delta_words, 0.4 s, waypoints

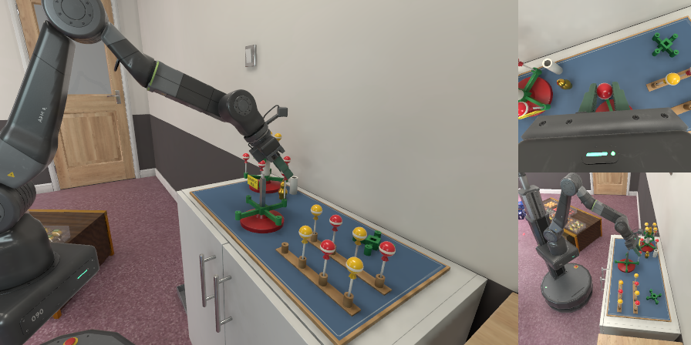R 79 233 707, 59 79 15, 28 -2 -96, 26. Base. Camera 378, 1 32 95, 100 -2 0

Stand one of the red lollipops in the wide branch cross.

R down 19 tipaway 0 close 3 B500500500
